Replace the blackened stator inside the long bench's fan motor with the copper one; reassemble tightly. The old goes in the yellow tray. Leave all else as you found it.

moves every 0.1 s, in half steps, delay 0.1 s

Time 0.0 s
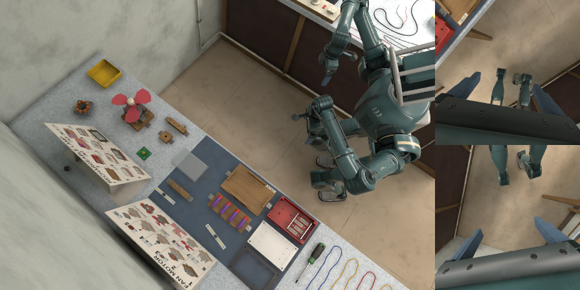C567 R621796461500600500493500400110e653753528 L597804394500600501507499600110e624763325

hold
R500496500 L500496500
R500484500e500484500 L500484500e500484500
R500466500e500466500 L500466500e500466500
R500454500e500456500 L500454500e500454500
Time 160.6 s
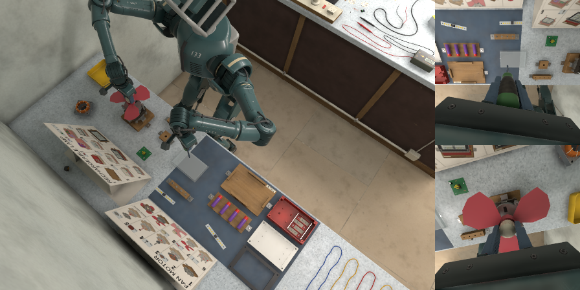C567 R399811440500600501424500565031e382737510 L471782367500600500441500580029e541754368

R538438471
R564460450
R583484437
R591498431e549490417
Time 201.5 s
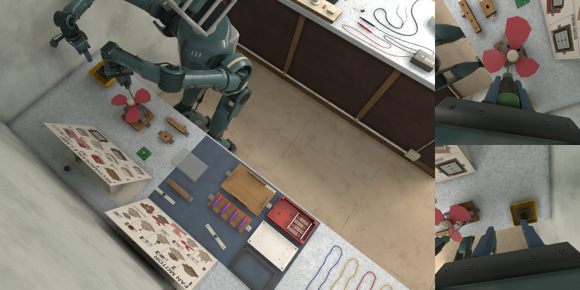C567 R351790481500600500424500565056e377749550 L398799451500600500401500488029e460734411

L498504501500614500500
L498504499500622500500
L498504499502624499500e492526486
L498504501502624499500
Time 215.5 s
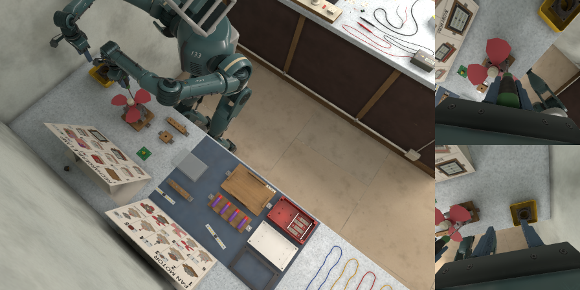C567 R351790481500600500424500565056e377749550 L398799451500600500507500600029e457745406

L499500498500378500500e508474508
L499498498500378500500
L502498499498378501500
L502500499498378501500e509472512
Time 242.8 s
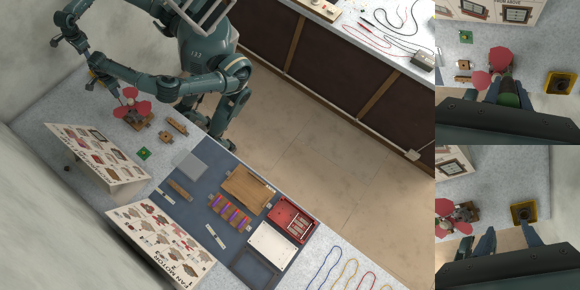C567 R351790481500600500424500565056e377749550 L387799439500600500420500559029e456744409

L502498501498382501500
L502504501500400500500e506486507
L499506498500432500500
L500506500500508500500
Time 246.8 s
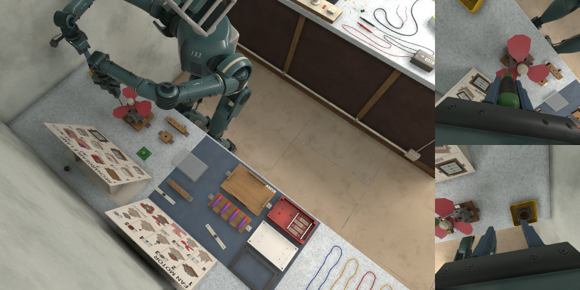C567 R351790481500600500424500565056e377749550 L387799439500600500600500504029e454752406

L498500501500378500500e503488503
L498498499498376501500
L499498498498376501500
L500500500500378500500e505486503
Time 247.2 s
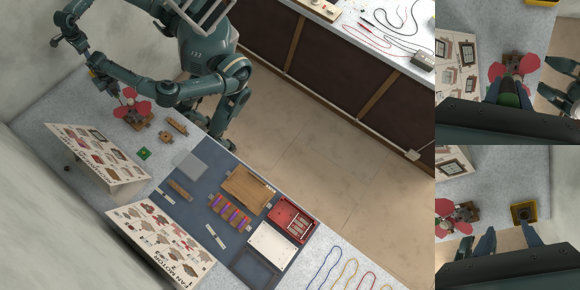C567 R351790481500600500424500565056e377749550 L387799439500600500559500581029e454750407

L500500500500378500500
L500498500500378500500
L500500500500378500500e505484505
L501500498500378500500
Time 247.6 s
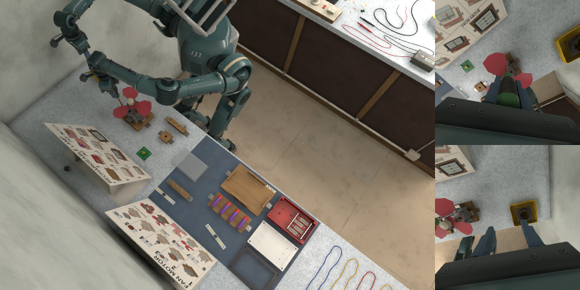C567 R351790481500600500424500565056e377749550 L387799439500600500474500597029e455747408

L502500499498378501500
L500500500498378501500e506482507
L500500500500378500500
L502498499501382502500
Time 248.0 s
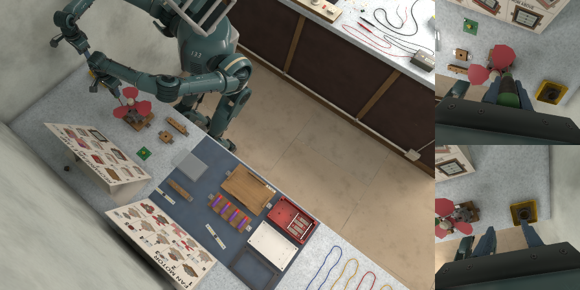C567 R351790481500600500424500565056e377749550 L387799439500600500408500540029e456744409

L502504499501400502500e505484505
L500506500498434501500
L498506501500508500500
L498504501500580500500
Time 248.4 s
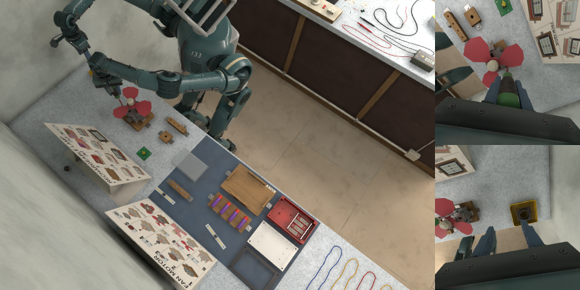C567 R351790481500600500424500565056e377749550 L387800439500600500402500482029e456742410

L498504501500614500500e496518491
L498504501500622500500
L498504501502624499500e498516492
L498504499502624499500
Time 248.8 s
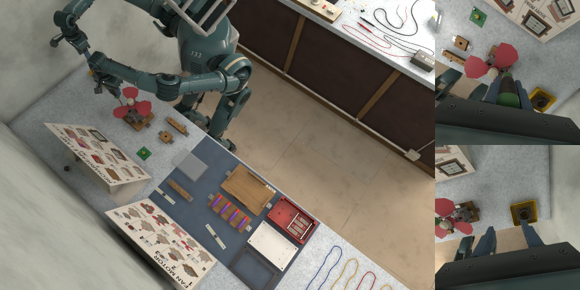C567 R351790481500600500424500565056e377749550 L387800439500600499419500558029e455746408

L500504500502622499500
L500504500500622500500e498516492
L500504500500624500500
L498504501502624499500e497512497
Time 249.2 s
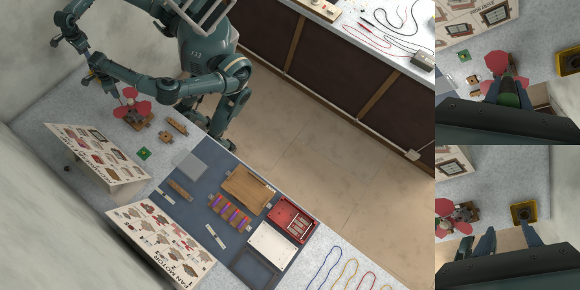C567 R351790481500600500424500565056e377749550 L387800439500600500493500600029e455749407

L498504501502624499500
L500504500500624500500
L500504500500624500500e498514494
L500504500502622499500
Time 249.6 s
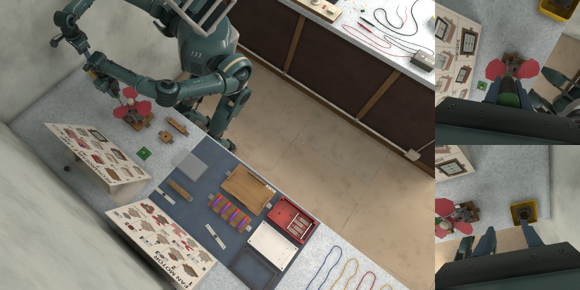C567 R351790481500600500424500565056e377749550 L387800439500600499573500568029e454751406

L500504500502622499500
L500504500502624499500e499510496
L500504500502624499500
L500504500502624499500
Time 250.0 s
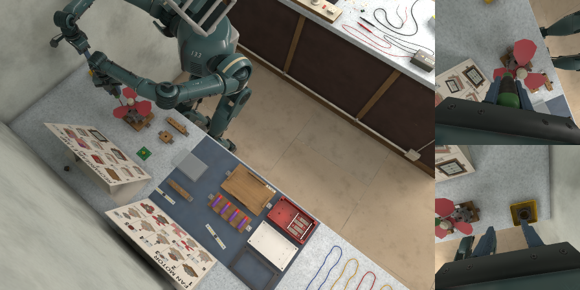C567 R351790481500600500424500565056e377749550 L387800439500600500599500487029e454753406

L500504500502624499500e501510496
L499504498502622499500
L499504498502622501500
L499504498502616501500
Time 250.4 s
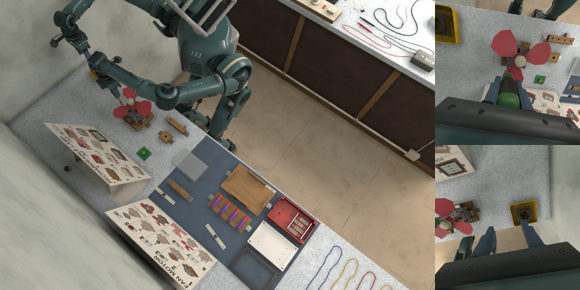C567 R351790481500600500424500565056e377749550 L387800439500600500553500415029e453756405

L500504500500574500500e501504498
L500504500500530500500
hold
hold
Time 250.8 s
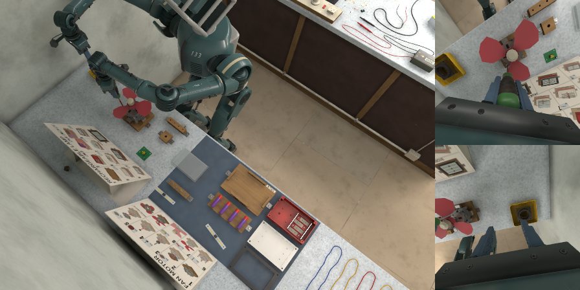C567 R351790481500600500424500565056e377749550 L387800439500600500512500401029e453756405

L500498500500486500500
L500494500500466500500
L500494500500432500500
L500498500500404500500e502490501
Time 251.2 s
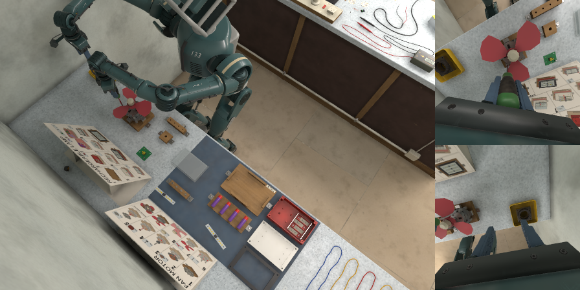C567 R351790481500600500424500565056e377749550 L387799439500600500529500404029e453756405

L500500500498390501500
L498498501498388501500
L498500501500388500500e502490501
L500500500500386500500
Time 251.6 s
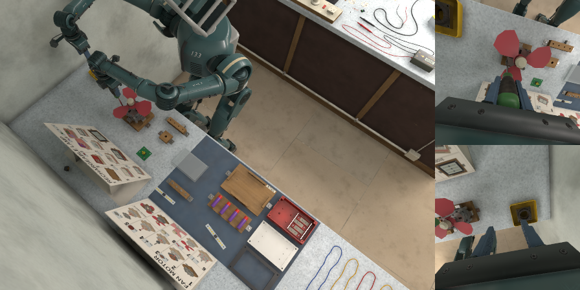C567 R351790481500600500424500565056e377749550 L387799439500600500589500454029e454754406

L499500498498386501500
L500500500498386501500e503490503
L498498501500386500500
L498498501501386502500
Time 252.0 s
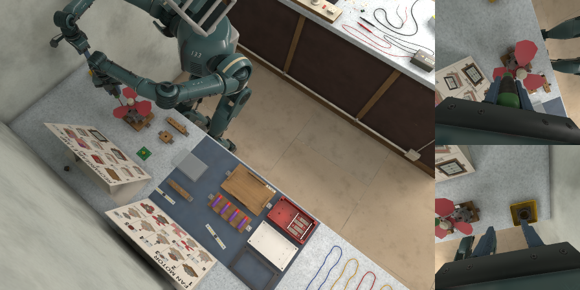C567 R351790481500600500424500565056e377749550 L387799439500600500594500535029e454752406

L499500498500386500500e502488501
L501500498500388500500
L500498500500388500500e503482505
L500500500500390500500
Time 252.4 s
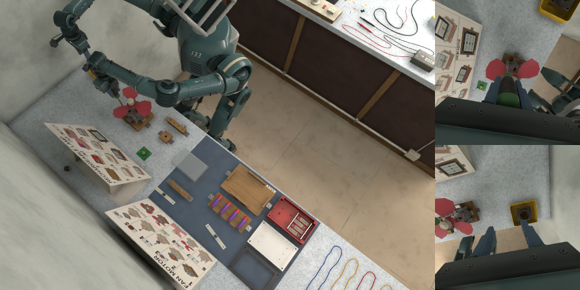C567 R351790481500600500424500565056e377749550 L387799439500600500537500593029e455749407

L500504500500406500500
L500508500500434500500
L500506500500498500500
L500504500500562500500e499504498
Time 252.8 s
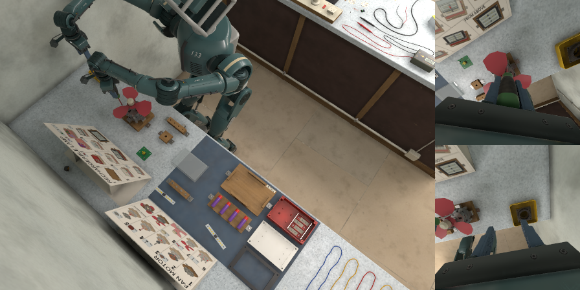C567 R351790481500600500424500565056e377749550 L387800439500600500481500598029e455749407

L498504501500594500500
L498504501500602500500
L500504500500604500500
L500504500500604500500e502510493
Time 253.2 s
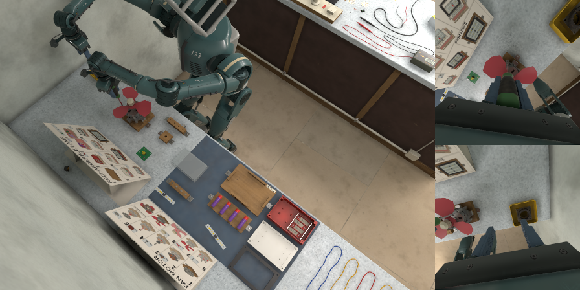C567 R351790481500600500424500565056e377749550 L387800439500600500544500590029e454751407

L500504500500604500500
L500504500500598500500
L500504500500564500500
L500504500500528500500
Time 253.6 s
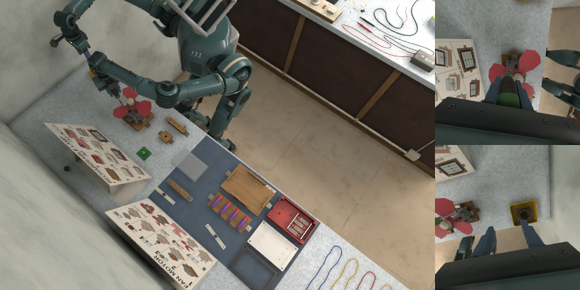C567 R351790481500600500424500565056e377749550 L387800439500600500590500543029e454753406

hold
hold
L500492500500496500500e504490501
L499482498500478500500e503482505
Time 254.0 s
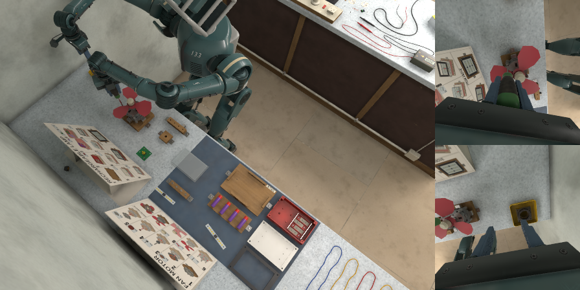C567 R351790481500600500424500565056e377749550 L387800439500600500592500540029e454752406

L499476496500438500500e505480505
L502482491500402500500e506482500
L505490480500386500500e512486489
L512498468498382501500e517484479
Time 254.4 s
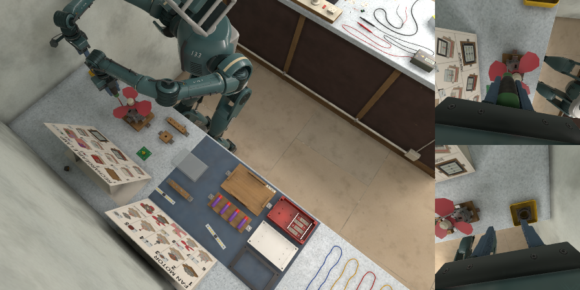C567 R351790481500600500424501565056e377749550 L387796438500600500560500580029e455748406

L523500461498382501500e526482466
L534498462500382500500e533480460
L540498471500382500500e537478461
L542500479500382500500e537474468
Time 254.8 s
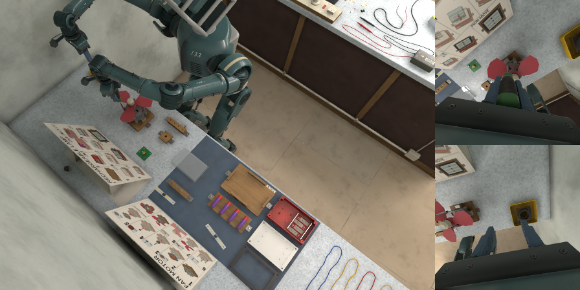C567 R351790481500600500424500565056e377749550 L393796430500600500478500598029e462744398

L535500491500382500500e530472480
L526500497500382500500e523474492
L512502499500382500500e513476503
L504506499500382500500e506478509
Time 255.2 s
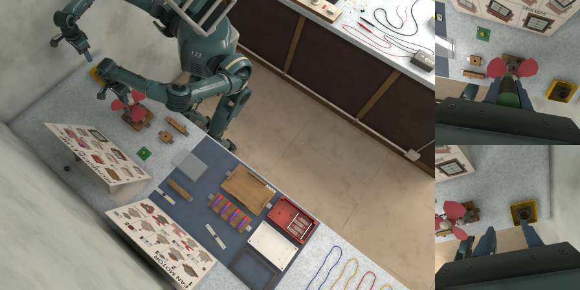C567 R351790481500600500424500565056e377749550 L400796428500600500412500547029e467739396

L500508500500382500500
L501508502500390500500
L501510502500430500500
L500512500500474500500
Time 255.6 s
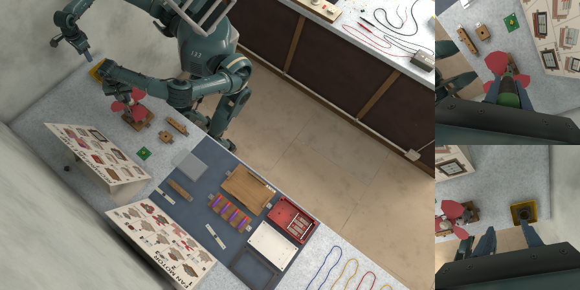C567 R351790481500600500424500565056e377749550 L400798428500600500405500468029e468736397

hold
hold
L500504500500546500500e499504498
L498504501500592500500
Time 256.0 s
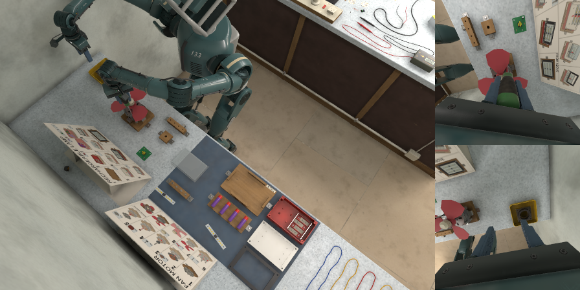C567 R351790481500600500424500565056e377749550 L400799428500600500406500466029e467736397

L498504501500612500500
L500502500502614499500e496524486
L499502498502614499500
L500502500502614499500
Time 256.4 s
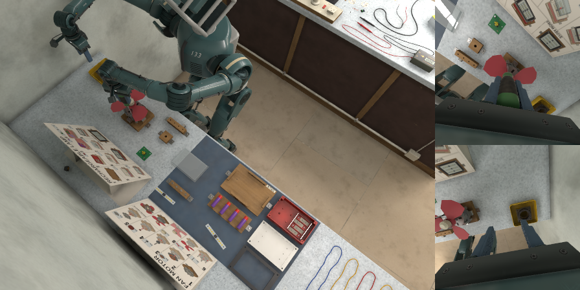C567 R351790481500600500424500565056e377749550 L400799428500600500411500545029e466741395

L500502500500614500500e494520491
L500502500500614500500
L500502500502612499500
L498502499502612499500e497516495
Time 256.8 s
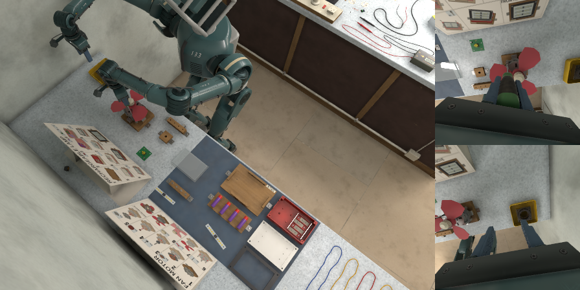C567 R351790481500600500424500565056e377749550 L400799429500600500473500596029e465746393

L498502501502614499500
L500502500500614500500
L500502500500612500500e497518495
L500502500500612500500
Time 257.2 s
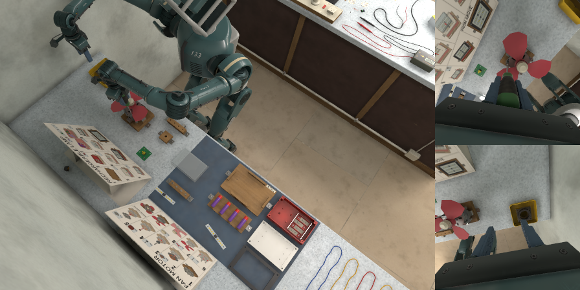C567 R351790481500600500424500565056e377749550 L400799429500600500553500585029e465749392

L500502500500614500500e497514497
L500502500500614500500
L500502500500612500500
L500502500500612500500e499512496
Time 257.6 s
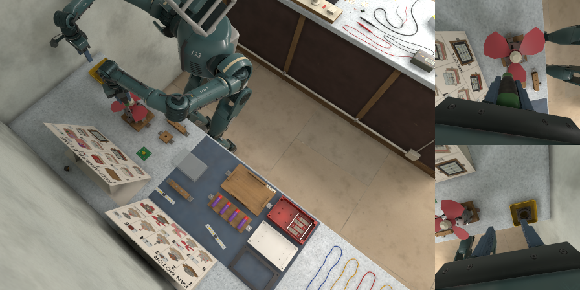C567 R351790481500600500424500565056e377749550 L400799429500600500598500518029e464753391

L500502500500614500500
L500502500500614500500
L499502498500612500500e498512499
L499502498502612499500
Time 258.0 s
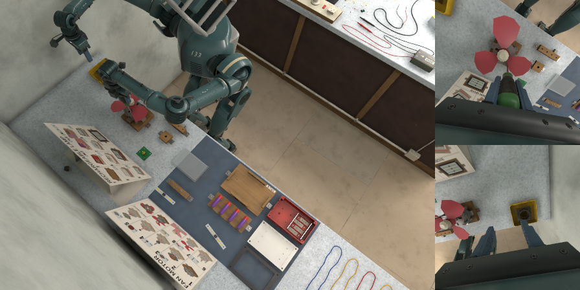C567 R351790481500600500424500565056e377749550 L400799429500600500580500440029e463755391

L499502498500612500500e499508498
L500502500501606502500
L500502500501568502500
L500502500500526500500
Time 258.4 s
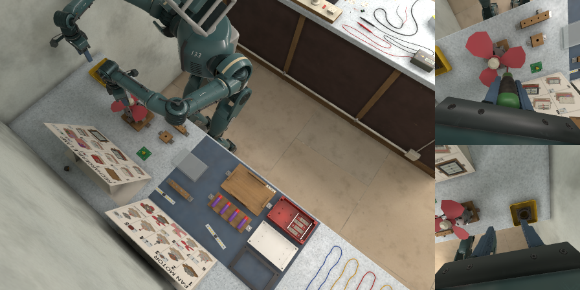C567 R351790481500600500424500565056e377749550 L400799428500600500516500401029e463757390

hold
hold
L498498501500484500500
L498494501500462500500
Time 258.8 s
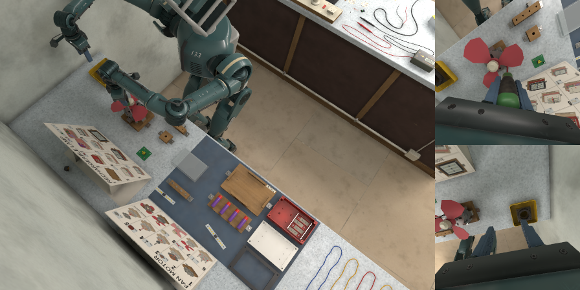C567 R351790481500600500424500565056e377749550 L400799428500600500511500401029e463757390

L500494500500426500500e502486501
L500496500499396502500
L500500500498382501500e506484500
L500500500500378500500
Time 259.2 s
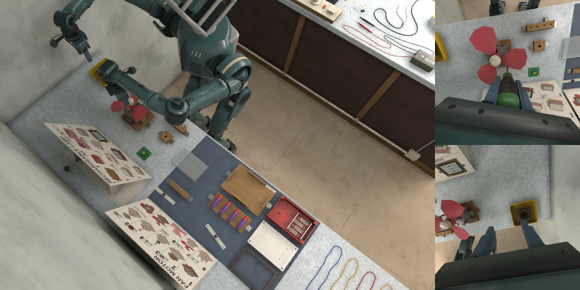C567 R351790481500600500424500565056e377749550 L400798429500600500565500424029e464755391

L498498501500378500500
L498498501500378500500e503484503
L500500500500378500500
L500500500498378501500
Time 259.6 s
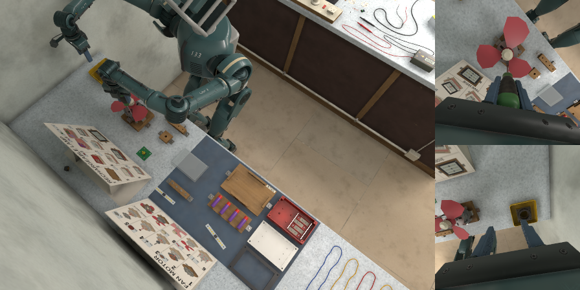C567 R351790481500600500424500565056e377749550 L399798429500600500600500504029e464752391

L500500500498378501500e503482505
L500500500500378500500
L500498500500376500500e505480505
L500500500500376500500
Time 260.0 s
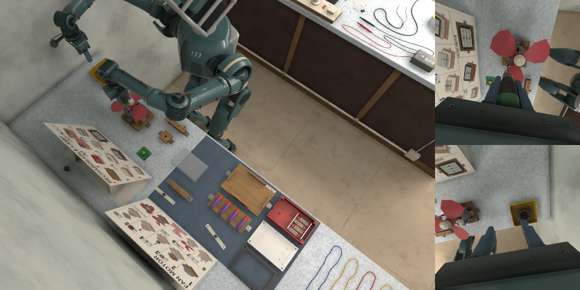C567 R351790481500600500424500565056e377749550 L399798429500600500560500580029e465748392

L499500498500378500500e504478507
L500500500500378500500
L500498500500378500500
L500500500498378501500e506478507
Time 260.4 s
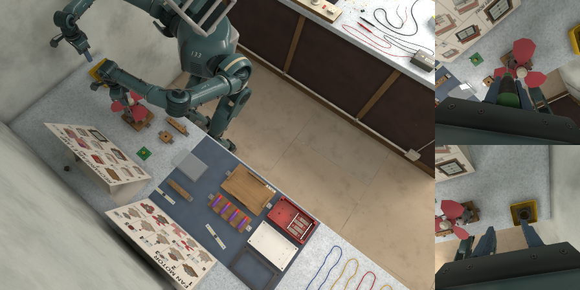C567 R351790481500600500424500565056e377749550 L399798428500600500474500597029e466744393

L501498498498378501500
L502498499500378500500e507474511
L500500500500378500500
L500500500500382500500
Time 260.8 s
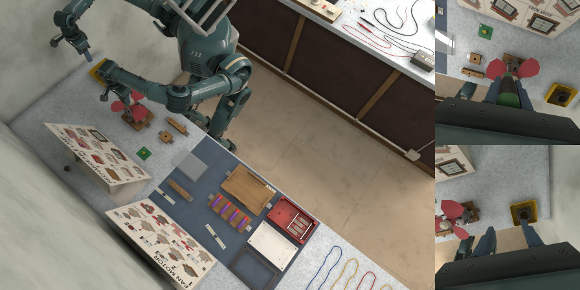C567 R351790481500600500424500565056e377749550 L400798428500600500408500540029e467739396

L500504500499400502500e505478511
L500506500499434502500
L500506500500508500500
L500506500500578500500
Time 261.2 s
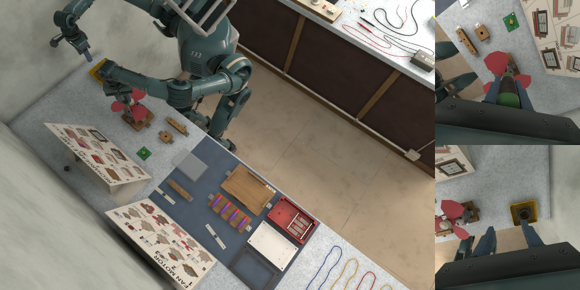C567 R351790481500600500424500565056e377749550 L400799428500600500402500482029e467737397

L500504500500614500500e496522486
L500504500502622499500
L498504499502624499500e495524489
L498504499502624499500
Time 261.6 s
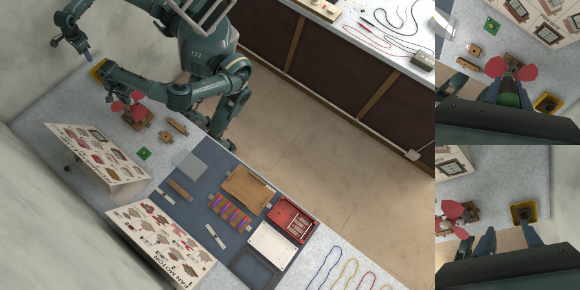C567 R351790481500600500424500565056e377749550 L400799428500600500418500558029e466742394

L498504501500622500500
L500504500500622500500e496522491
L500504500502624499500
L499504498502624499500e498520492
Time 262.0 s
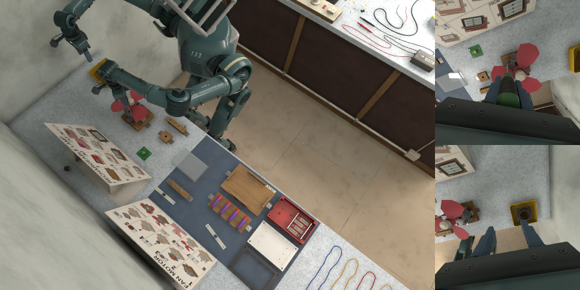C567 R351790481500600500424500565056e377749550 L400799429500600500493500600029e465747393

L500504500500622500500
L500504500500622500500
L500504500500624500500e497518495
L499504498502624499500
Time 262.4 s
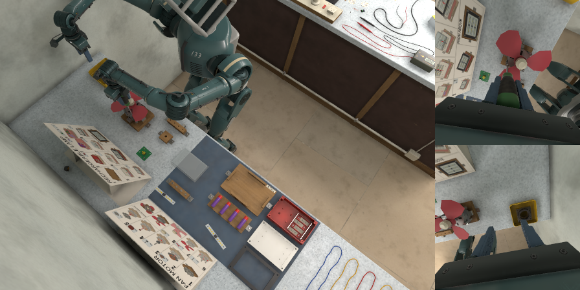C567 R351790481500600500424500565056e377749550 L400799429500600500573500568029e464750392

L500504500502624499500e498516494
L500504500500622500500
L500504500500622500500
L499504498500624500500e499514496
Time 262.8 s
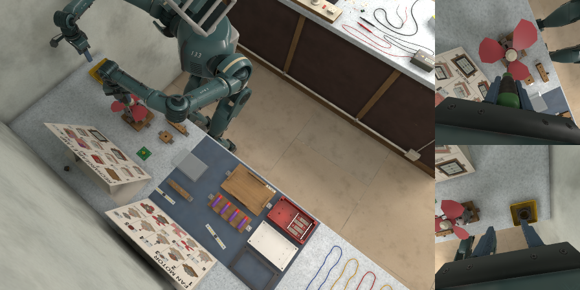C567 R351790481500600500424500565056e377749550 L400799429500600500599500487029e464754391

L499504498502624499500
L499504498502622499500
L500504500500622500500e501514496
L500504500501616502500
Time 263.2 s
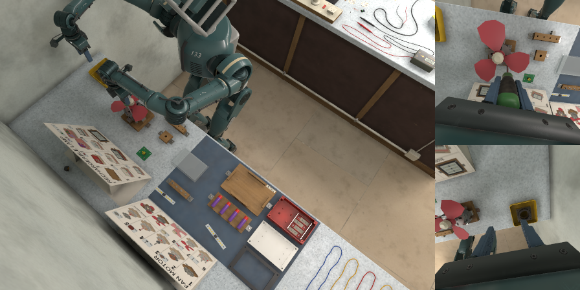C567 R351790481500600500424500565056e377749550 L400799429500600500553500415029e463756391

L499504498501574502500
L498504499500530500500
hold
hold
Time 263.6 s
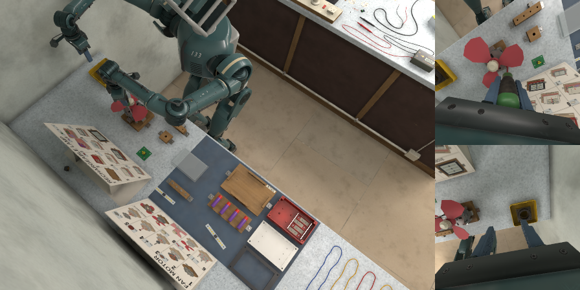C567 R351790481500600500424500565056e377749550 L400799429500600500511500401029e463757391

L499498498501486502500
L499494498501464502500
L500494500501428502500e504488499
L500496500498398501500
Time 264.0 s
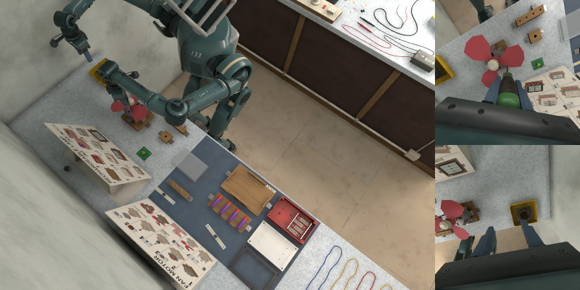C567 R351790481500600500424500565056e377749550 L400799428500600500530500405029e463756390

L500500500500382500500e501482504
L498500501500378500500
L500498500500378500500
L501500502500378500500e503484503
